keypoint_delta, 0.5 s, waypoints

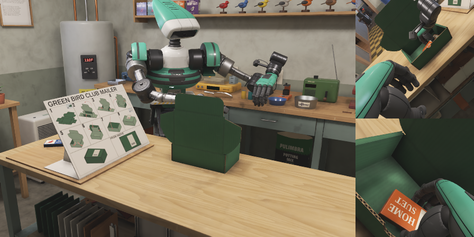R 98 500 1214, 1 100 0, -25 0 -97, 55, tips 16 10 125, 21 79 126, 4 79 126, -12 79 122, -27 90 109. L 373 323 1390, -5 100 -5, 68 7 73, 36, tips 15 -21 124, 21 -72 125, 4 -73 126, -12 -73 121, -28 -75 110. Base. Camera 522, 0 28 96, 100 0 0

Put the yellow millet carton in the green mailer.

R500500500504500512498500488t499496500i500508500m500508500r500509500l500503499 L500500500502501503496500496t500500500m500500500r500500500l500500500 B500500500
